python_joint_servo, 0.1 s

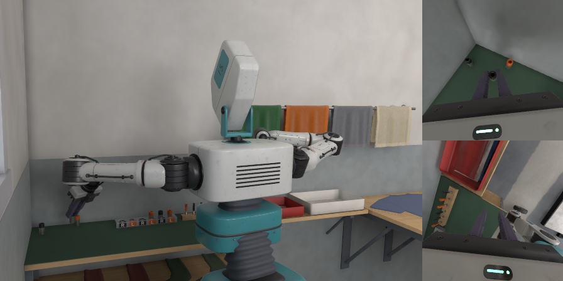R joints 113 72 -96 139 -81 93 -36, 327 -268 170, 14 -2 -99, -97 -22 -13, 34. L joints 89 59 -101 87 -126 61 -109, 635 451 81, 54 30 -79, 48 -87 0, 21. Torso joints 328. Base. Camera -1044 706 609, 87 -48 -13, -48 -88 2
right.servo_j([1.967, 1.261, -1.677, 2.419, -1.422, 1.618, -0.633])
right.gripper.move(0.034)
left.servo_j([1.555, 1.024, -1.761, 1.519, -2.207, 1.064, -1.907])
left.gripper.move(0.021)
torso.move(0.328)
base.move(0.000, 0.000, 0.000)

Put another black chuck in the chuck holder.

right.servo_j([1.968, 1.262, -1.676, 2.418, -1.421, 1.619, -0.634])
left.servo_j([1.555, 1.021, -1.757, 1.585, -2.219, 1.069, -1.908])
left.gripper.move(0.000)
